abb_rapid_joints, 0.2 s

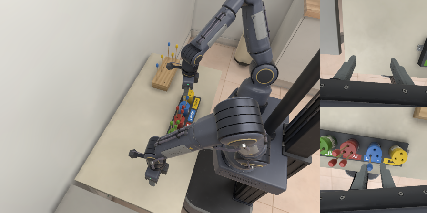R joints -5 31 29 115 -38 57 45, 365 -66 215, -1 -1 -100, 24 -97 1, 25. L joints 11 20 -13 119 -24 36 -4, 360 344 147, 0 0 -100, 0 -100 0, 70. Torso joints 583. Base. Camera 252 635 1023, 19 -56 -80, -94 -35 2
T_ROB_R: MoveAbsJ [-5.3,30.6,28.6,115.0,-38.5,56.6,45.2], vmax, fine, tool0;
T_ROB_R: g_MoveTo 25.1;
T_ROB_L: MoveAbsJ [10.8,20.5,-13.2,118.7,-24.1,35.6,-3.8], vmax, fine, tool0;
T_ROB_L: g_MoveTo 70.0;
Set_torso [583.1];
Set_base [0.0,0.0,0.0];

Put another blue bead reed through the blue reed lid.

T_ROB_R: MoveAbsJ [-1.2,30.4,27.2,109.4,-37.5,59.6,39.1], vmax, fine, tool0;
T_ROB_L: MoveAbsJ [10.8,20.5,-13.2,118.7,-24.1,35.7,-3.8], vmax, fine, tool0;
Set_base [-0.2,-0.1,0.0];
